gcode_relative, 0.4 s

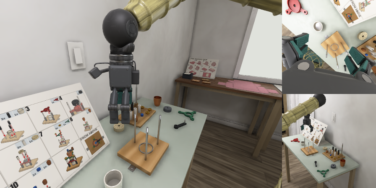R 824 -110 228, 0 0 -100, 3 -100 0, 112. Base. Camera 769 244 423, 0 -94 -35, -100 -1 3

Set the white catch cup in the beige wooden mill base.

G91 G1 X1.8 Y13.9 Z-6.6 A0.0 B0.0 C0.0 S108.9
